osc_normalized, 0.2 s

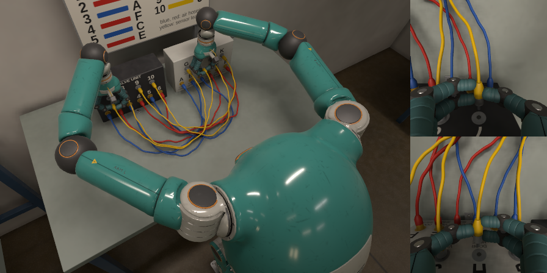R 595 -105 105, 1 0 -100, -4 100 0, 7, tips 0 -13 128, 12 10 130, -12 11 130. L 600 272 105, 2 0 -100, 7 100 0, 7, tips 0 13 129, 12 -11 131, -12 -11 131. Base. Camera -86 341 850, 46 -32 -83, -53 -85 3

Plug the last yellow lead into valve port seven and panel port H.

[0.013, 0.000, 0.002, 0.001, -0.013, -0.006, 1.00, 0.000, 0.000, 0.000, 0.000, 0.000, 0.000, 0.000, 0.000, 0.000, 0.017, -0.002, 0.003, 0.001, -0.013, -0.001, 1.00, 0.000, 0.000, 0.000, 0.000, 0.000, 0.000, 0.000, 0.000, 0.000, 0.000, 0.000, 0.000]
